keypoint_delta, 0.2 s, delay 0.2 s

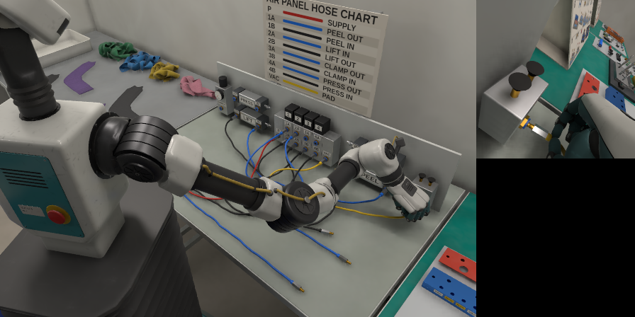R 420 817 717, 8 99 8, 76 -1 -65, 0, tips 18 39 108, 20 54 110, 6 44 70, -10 41 62, -22 40 57. Base. Camera 854, -5 63 78, 100 7 0

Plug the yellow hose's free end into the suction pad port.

R509499512501499500501499500t500507496i501494496m500500501r500500500l500500500 B500500499
